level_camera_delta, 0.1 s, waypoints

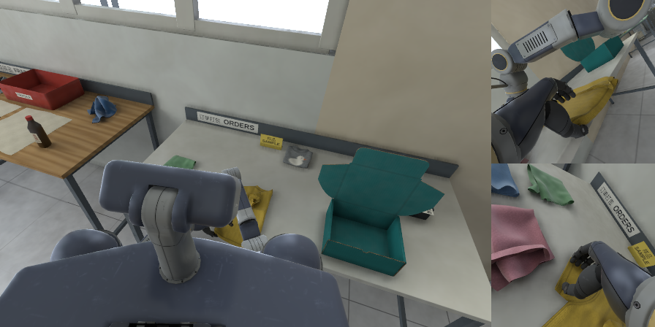R -79 907 818, 0 100 0, -29 0 96, 46, tips 15 17 124, 21 77 125, 4 77 125, -13 77 121, -28 79 109. L -58 900 607, 61 76 20, -72 65 -25, 67, tips 18 -2 124, 21 -83 126, 4 -85 126, -13 -86 122, -28 -85 109. Base. Camera 923, 2 66 75, 100 -4 0

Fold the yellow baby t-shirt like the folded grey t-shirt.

R500501500500500500501t500500500i500500500m500501500r500500500 L497498499500500501492t497495500i500501500m500504500r500502500l500500500 B499500500
